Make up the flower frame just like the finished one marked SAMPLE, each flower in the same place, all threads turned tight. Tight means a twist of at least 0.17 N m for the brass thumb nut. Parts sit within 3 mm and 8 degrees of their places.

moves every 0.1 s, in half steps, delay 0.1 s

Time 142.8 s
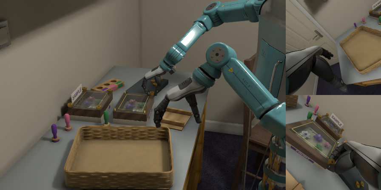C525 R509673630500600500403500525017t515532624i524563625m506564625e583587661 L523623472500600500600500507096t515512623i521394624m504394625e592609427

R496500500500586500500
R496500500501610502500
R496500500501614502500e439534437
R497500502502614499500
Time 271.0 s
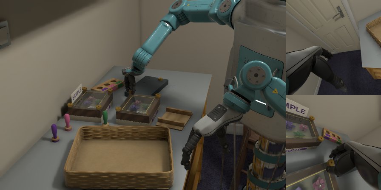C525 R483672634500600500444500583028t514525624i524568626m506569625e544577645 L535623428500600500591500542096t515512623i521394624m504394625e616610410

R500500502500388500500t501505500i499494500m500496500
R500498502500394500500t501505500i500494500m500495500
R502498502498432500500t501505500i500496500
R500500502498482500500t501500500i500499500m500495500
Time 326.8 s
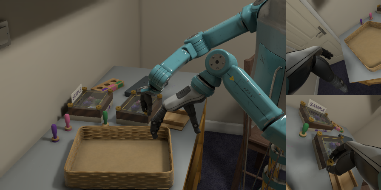C525 R502672581499600500461500592025t514527624i524567625m506565625e557609613 L520623458500600500600500510096t515512623i521394624m504394625e590610415

R500500500499388498500t501499501i500501500
R500500500499388498500t502503501i500495500m500496500e535454582
R500498500497386499500m500496500
R501498502497408499500t501505500i500497500m500496500
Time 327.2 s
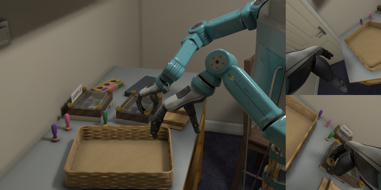C525 R502672581500600501405500533027t514525624i524568626m506567625e563601632 L520623458500600500600500510096t515512623i521394624m504394625e590610415

R500498500498452501500t500505500i500500499m500501500
R499500498498486501500t500501500i499495499m500499500
R501500497497498499500t500506498i499492498m500496498
Rt501513496i499488498m500491497
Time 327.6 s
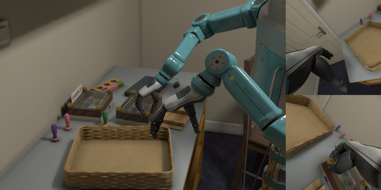C525 R502672581500600501400500491021t515531624i524568626m506566625e567596639 L520623458500600500600500510096t515512623i521394624m504394625e590610415

Rt502519493i498486496m499489496
hold
R499500498500522500500t502518494i498486496m500490496
R499498498500566500500m500490496e480524466
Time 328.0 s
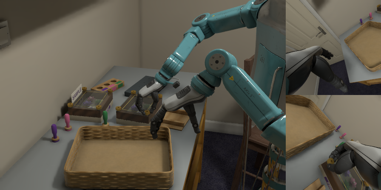C525 R502672581500600500400500490016t516533623i524565626m506563625e567596639 L520623458500600500600500510096t515512623i521394624m504394625e590610415

R498498497500600500500
R498498497500614500500
R497498499500616500500e461542414
R497498499500616500500i497489496
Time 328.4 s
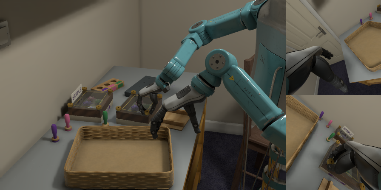C525 R502672581500600499413501549016t514532624i525563626m506563625e562603629 L520623458500600500600500510096t515512623i521394624m504394625e590610415

R497498499503616501500
R497498499503618501500t504517494i497491497m500492497e470524399
R498498501502616499500i498491497m500493497
R498498501502614499500t504518493
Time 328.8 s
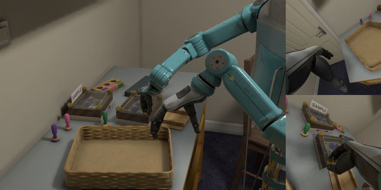C525 R502672580500600499478501598016t514531624i524563625m506562625e555610609 L520623458500600500600500510096t515512623i521394624m504394625e590610415

R500498500503594501500t502511497i499495499m500496499
R500498500503550501500t500501500i500499500m500499500
R501498502500494500500t500499500i500501500m500501500
R501498502500438500500t500499500i500501500m500501500e511502554
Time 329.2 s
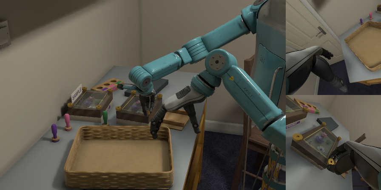C525 R502672580500600500540500592019t514530624i524564626m506563625e552610595 L520623458500600500600500510096t515512623i521394624m504394625e590610415

R501500502501400502500t500499500i500502500m500502500
R503502501500388500500t500499500i500503500m500503500
R503502501499386498500t500497500i500504500m500504500e524480595
R503500501499386498500
